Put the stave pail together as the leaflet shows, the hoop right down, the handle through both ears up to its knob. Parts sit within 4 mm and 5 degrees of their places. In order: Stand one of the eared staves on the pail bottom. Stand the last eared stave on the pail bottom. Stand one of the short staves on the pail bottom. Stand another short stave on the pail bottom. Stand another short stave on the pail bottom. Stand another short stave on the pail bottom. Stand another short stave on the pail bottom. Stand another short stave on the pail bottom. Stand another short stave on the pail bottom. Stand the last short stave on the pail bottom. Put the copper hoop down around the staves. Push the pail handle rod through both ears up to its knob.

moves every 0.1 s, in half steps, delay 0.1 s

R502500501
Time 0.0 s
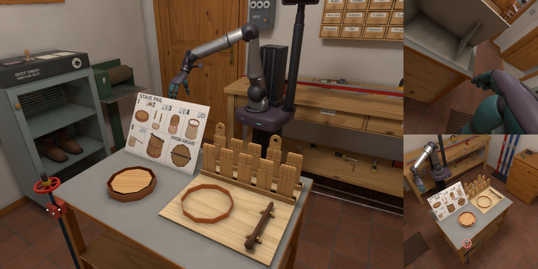C528 R464625615500600500431500428096t515488623i521606624m504606625r487607622l472604602e560542616

R502496501
R501490502e500490500
R501480502e500480500
R499468502e498468499
R500458500e498458499
R500446500e500450500
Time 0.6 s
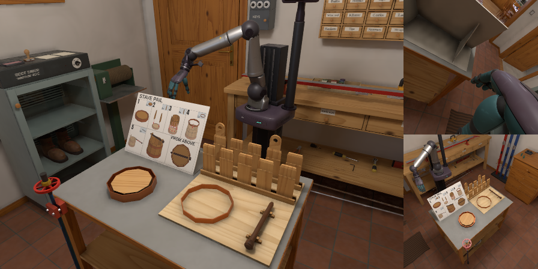C528 R464622615500600500431500428096t515488623i521606624m504606625r487607622l472604602e560539616

R502436501e504444501
R502432501e506442502
R502432501e504442501
R502436501e502442501
R501440502e500442500
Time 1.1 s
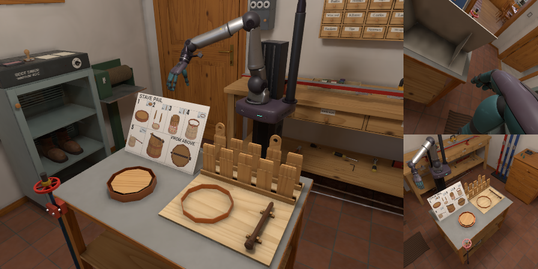C528 R464609615500600500431500428096t515488623i521606624m504606625r487607622l472604602e560529616

R501442502e500442500
R501444502e498442499
R502442501e500442500
R502442501e500442500
R502442501e500442500
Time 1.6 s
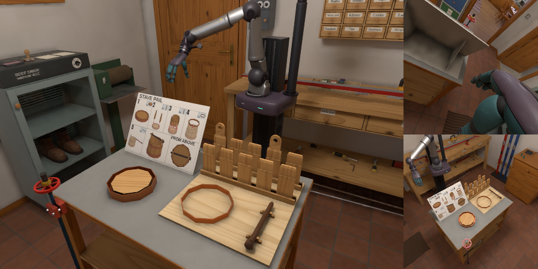C528 R464598615500600500431500428096t515488623i521606624m504606625r487607622l472604602e560517616

R502440501e500442500
R502442501e500442500
R502442501e500442500
R501444502e498442499
R499442502e498442499
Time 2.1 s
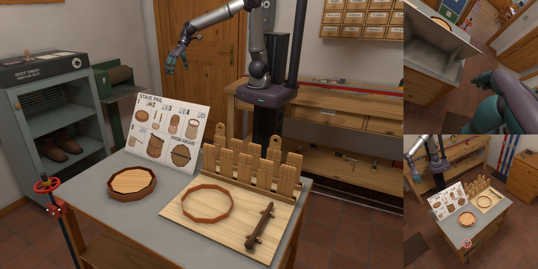C528 R464586615500600500431500428096t515488623i521606624m504606625r487607622l472604602e561506616

R499442502e500442500
R500442500e500442500
R502442501e500442500
R502442501e500442500
R502442501e500442500
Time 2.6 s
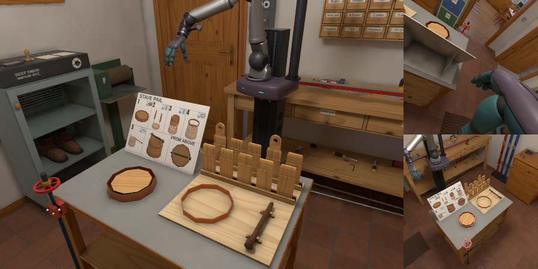C528 R464575615500600500431500428096t515488623i521606624m504606625r487607622l472604602e560494616

R501440502e500442500
R501442502e500442500
R501440502e500442500
R502444501e498442499
R502452501e496442499
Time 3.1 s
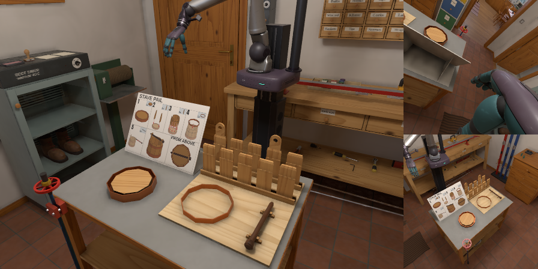C528 R464564615500600500431500428096t515488623i521606624m504606625r487607622l472604602e560483616

R502462501e494452498
R501474502e496468499
hold
hold
hold
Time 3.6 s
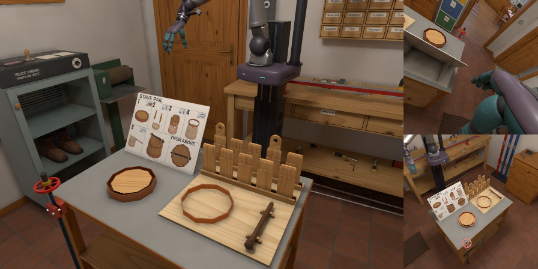C528 R464558615500600500431500428096t515488623i521606624m504606625r487607622l472604602e560474616

hold
R502498501
B500504499
B500510497
B500517494
B500523492
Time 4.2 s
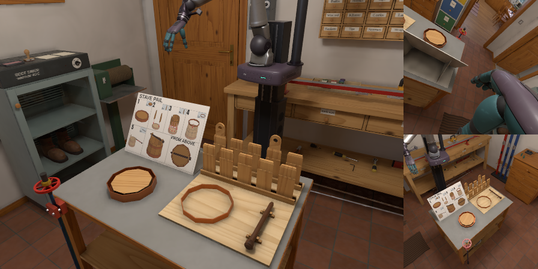C528 R466558614500600500431500428096t515488623i521606624m504606625r487607622l472604602e561474615

B499529490
B499535488
B500540486
B500545485
B500550484
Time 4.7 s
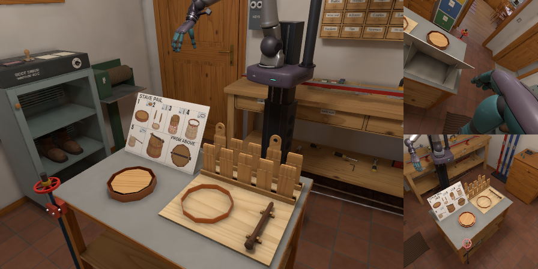C528 R478558607500600500427500431096t515488623i521606624m504606625r487607622l472604602e572474605

B500555482
B500559480
B500562479
B500565478
B500568477
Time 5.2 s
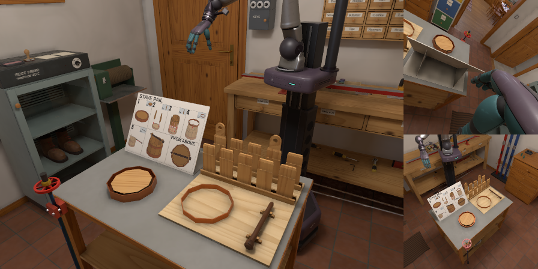C528 R499558592500600500423500437096t515488623i521606624m504606625r487607622l472604602e592474584

B500570476
B500572475
B500573475
B500574475
B500574475
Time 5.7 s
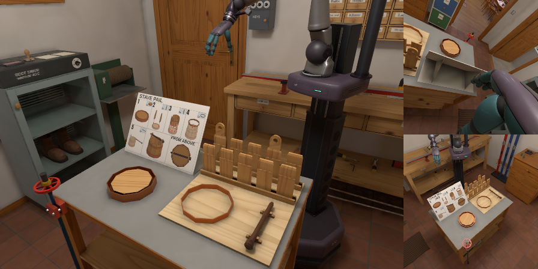C528 R522558573500600500417500444096t515488623i521606624m504606625r487607622l472604602e614474557

B500573475
B500572476
B500571476
B500569477
B500566478
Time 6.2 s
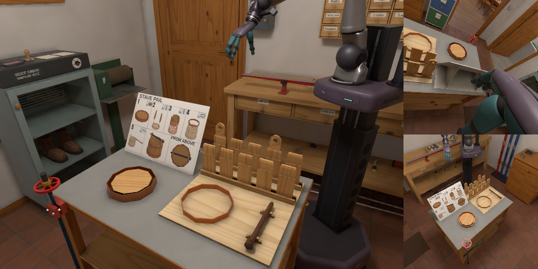C528 R545557552500600500412500452096t515488623i521606624m504606625r487607622l472604602e634474527

B500562479
B500559480
B500555481
B500551482
B500546484
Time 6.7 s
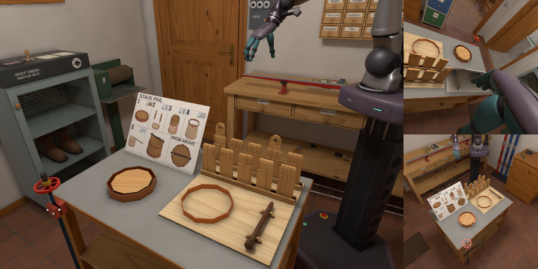C528 R561557532500600500409500459096t515488623i521606624m504606625r487607622l472604602e649474500

B500540487
B500534489
B499529490
B499524492
B500517494
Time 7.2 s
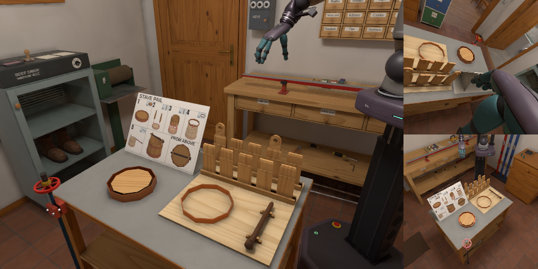C528 R570557520500600500407500463096t515488623i521606624m504606625r487607622l472604602e657474483

B500511496
hold
B501505496
B503511489
B506521481
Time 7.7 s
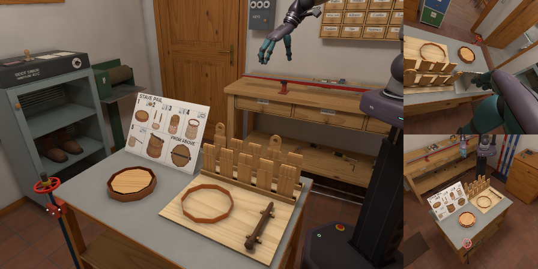C528 R572558518500600500406500465096t515488623i521606624m504606625r487607622l472604602e659474478

B509530473
B512539465
B515546458
B517552452
B519557447
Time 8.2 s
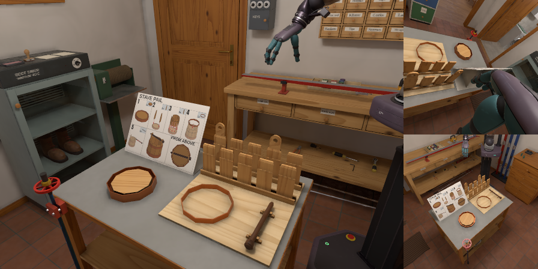C528 R578557512500600500403500477096t515488623i521606624m504606625r487607622l472604602e660474463

B520561444
B521564441
B522565439
B523565439
B522565440
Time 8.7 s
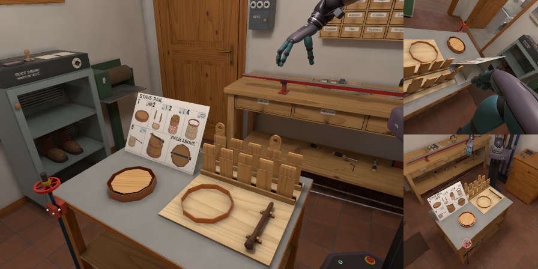C528 R587557500500600500400500498096t515488623i521606624m504606625r487607622l472604602e655474436

B521563442
B519559445
B518554449
B516549454
B514543461
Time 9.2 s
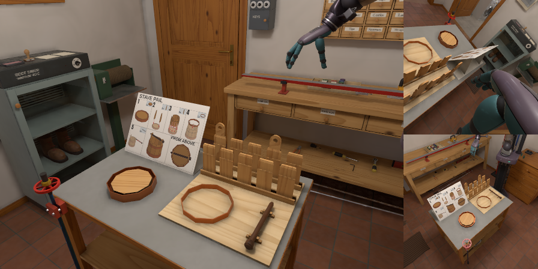C528 R591557488500600500402500519096t515488623i521606624m504606625r487607622l472604602e645474410

B511535468
B508526475
B505517483
B502508492
B501505497
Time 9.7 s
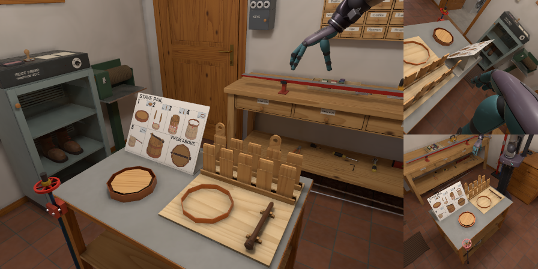C528 R593557482500600500404500529096t515488623i521606624m504606625r487607622l472604602e638474398

B501511494
B502521488
B503531482
B504540477
B505549471
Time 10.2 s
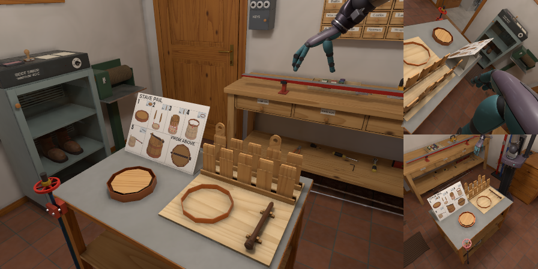C528 R593558476500600500405500532096t515488623i521606624m504606625r487607622l472604602e635474391

B506555467
B507560464
B508564462
B509567460
B509568459
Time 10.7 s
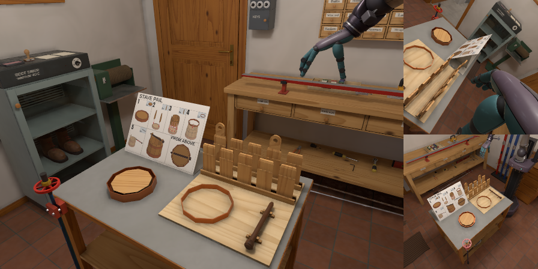C528 R593557456500600500411500545096t515488623i521606624m504606625r487607622l472604602e624474368

B508567460
B508565461
B508562463
B507557466
B506551470
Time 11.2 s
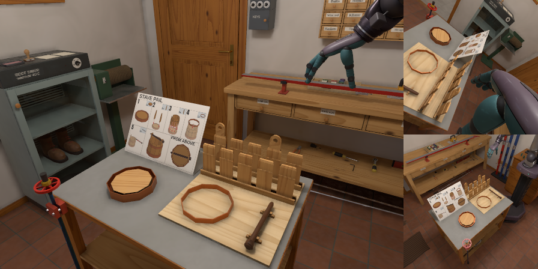C528 R588557434500600500418500557096t515488623i521606624m504606625r487607622l472604602e606474342

B505544474
B503536479
B502526484
B501516490
B501507495
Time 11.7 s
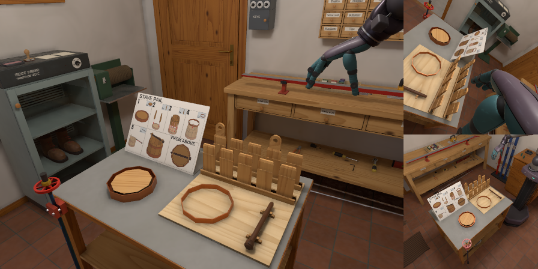C528 R585557422500600500423500564096t515488623i521606624m504606625r487607622l472604602e594474328

B500506494
B500513486
B500524475
B500535465
B501544455
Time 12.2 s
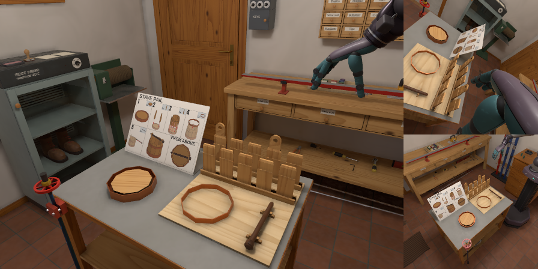C528 R587558418500600500427500568096t515488623i521606624m504606625r487607622l472604602e590474323

B501551447
B502557440
B503562435
B503566431
B503568429
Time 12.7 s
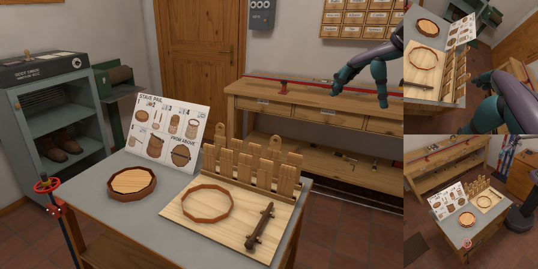C528 R592557400500600500443500582096t515488623i521606624m504606625r487607622l472604602e575474308

B503568429
B503567430
B503565432
B503561436
B502555443
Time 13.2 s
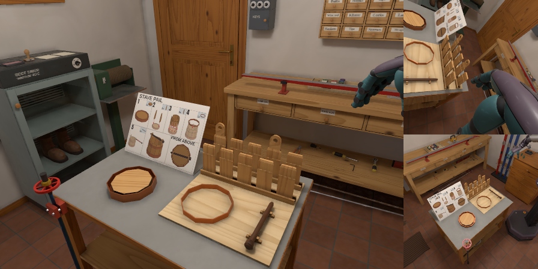C528 R592557377500600500467500594096t515488623i521606624m504606625r487607622l472604602e552474293

B501548450
B501540458
B501531467
B500521477
B499511488
